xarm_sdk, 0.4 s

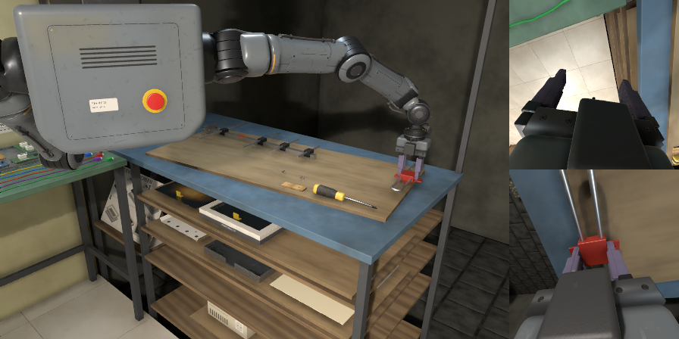R 77 -878 44, 0 0 -100, 84 54 0, 43. L 568 13 91, 0 0 -100, 0 -100 0, 94. Base. Camera -904 48 568, 86 -33 -38, -36 -93 0
right.set_servo_cartesian([77.0, -878.3, 44.2, -179.9, -0.1, 122.9])
right.set_gripper_position(389)
left.set_servo_cartesian([568.4, 12.7, 91.4, -180.0, 0.0, 0.0])
left.set_gripper_position(850)
base.move(0.0, 0.0, 0.0)

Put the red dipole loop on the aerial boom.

right.set_servo_cartesian([77.2, -879.4, 80.6, -179.8, 0.1, 122.8])
right.set_gripper_position(298)
left.set_servo_cartesian([568.5, 12.6, 91.5, -180.0, 0.0, 0.0])
